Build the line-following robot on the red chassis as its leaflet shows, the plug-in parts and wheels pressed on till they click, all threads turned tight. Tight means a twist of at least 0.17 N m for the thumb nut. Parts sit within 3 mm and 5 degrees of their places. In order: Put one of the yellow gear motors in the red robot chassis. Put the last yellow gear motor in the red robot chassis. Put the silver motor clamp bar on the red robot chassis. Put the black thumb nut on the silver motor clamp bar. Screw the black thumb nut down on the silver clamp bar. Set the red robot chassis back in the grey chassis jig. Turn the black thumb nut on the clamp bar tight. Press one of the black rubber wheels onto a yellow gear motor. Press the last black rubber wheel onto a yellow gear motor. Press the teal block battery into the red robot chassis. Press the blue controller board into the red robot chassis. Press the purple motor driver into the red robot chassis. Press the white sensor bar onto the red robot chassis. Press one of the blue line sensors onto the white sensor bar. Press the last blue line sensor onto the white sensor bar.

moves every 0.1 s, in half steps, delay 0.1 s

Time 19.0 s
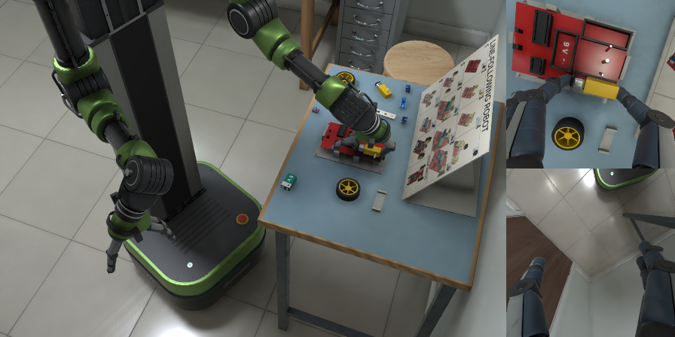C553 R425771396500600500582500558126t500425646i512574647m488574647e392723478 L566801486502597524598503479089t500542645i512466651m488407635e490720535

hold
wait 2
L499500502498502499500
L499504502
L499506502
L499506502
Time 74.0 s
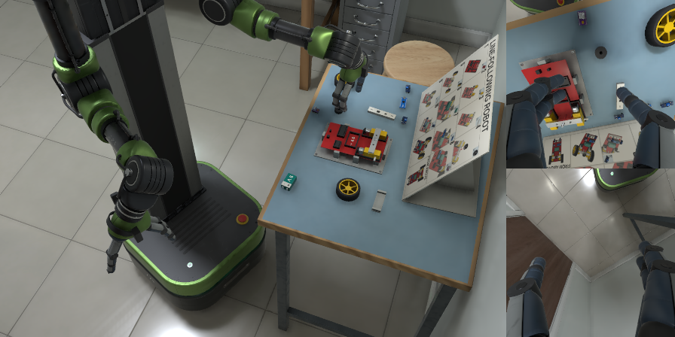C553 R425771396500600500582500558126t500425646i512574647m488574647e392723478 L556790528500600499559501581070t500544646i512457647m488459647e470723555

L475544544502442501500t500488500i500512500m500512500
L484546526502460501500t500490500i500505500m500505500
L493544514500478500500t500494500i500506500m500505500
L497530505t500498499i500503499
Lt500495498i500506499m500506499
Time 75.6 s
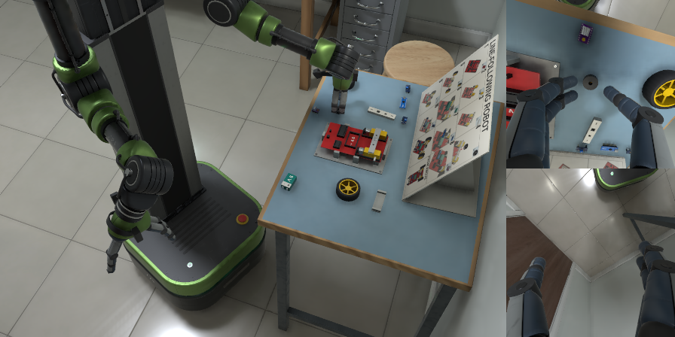C553 R425771396500600500582500558126t500425646i512574647m488574647e392723478 L552807537500600499523501597036t500527646i512474647m488475647e473723554

L499522502
L499512502
hold
hold
hold
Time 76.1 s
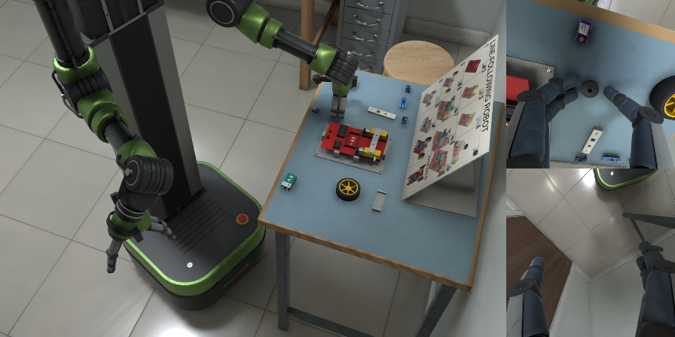C553 R425771396500600500582500558126t500425646i512574647m488574647e392723478 L552812537500600499523501597036t500527646i512474647m488475647e475723553

Lt500495500i500505500m500504500
Lm500505500
Lt500495500i500505500m500505500
Lt500495500i500505500m500505500
Lt500495500i500505500m500505500
Lt500495500i500505500m500505500
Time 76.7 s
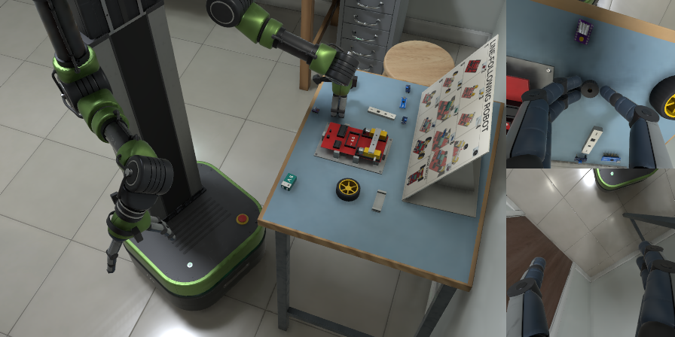C553 R425771396500600500582500558126t500425646i512574647m488574647e392723478 L552812537500600499523501597025t500521646i512479647m488480647e475723553

Lt500495500i500505500m500505500
Lt500499500i500501500m500505500
Lt500497499i500503499m500502499
Lt500493497i500506498m500504498
Lt500489496i500508497m500506497
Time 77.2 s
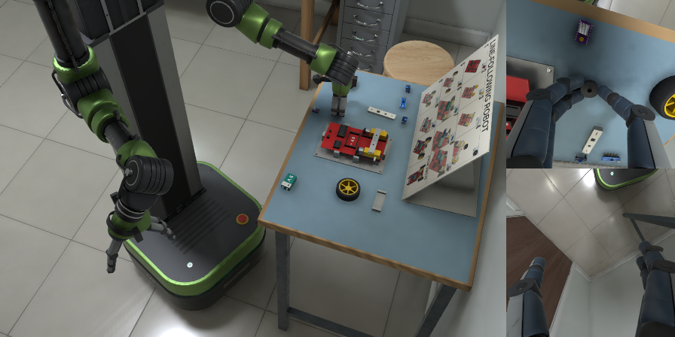C553 R425771396500600500582500558126t500425646i512574647m488574647e392723478 L552812537500600499523501597018t500518646i512483647m488484647e475723553

hold
Li500508497m500507498
hold
hold
L498482499
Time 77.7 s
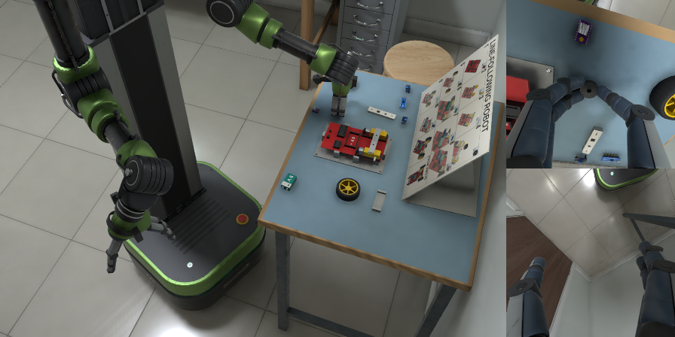C553 R425771396500600500582500558126t500425646i512574647m488574647e392723478 L552812537500600499523501597016t500517645i512483647m488484647e475723553

L500462496
L509438478500498500500
L521422455t500490496i500509497m500508497
L535414428500498500500
L546416407500498500500
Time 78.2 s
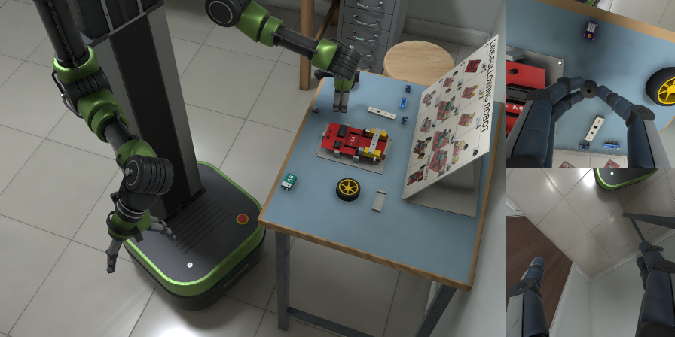C553 R425771396500600500582500558126t500425646i512574647m488574647e392723478 L553804534500600499523501597016t500517645i512483647m488484647e474723553

L554424391500496500500m500509497
L559436382
L559448377499496502500
L559464377
L550492395497496501500
